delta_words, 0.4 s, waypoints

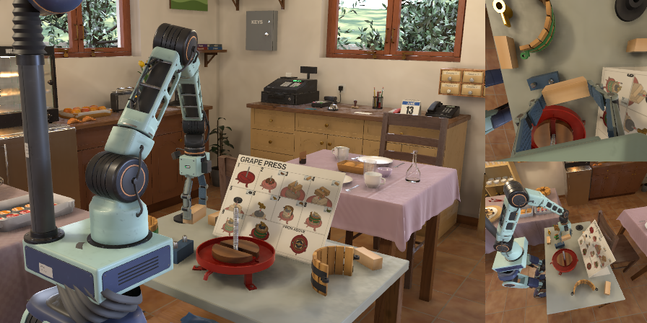R -146 536 1591, -1 100 1, 38 -1 92, 93. Base. Camera 674, 0 23 97, 100 -1 0

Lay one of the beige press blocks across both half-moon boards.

R right 83 up 10 near 109 tipnear 1 cw 14 close 13 B500500500
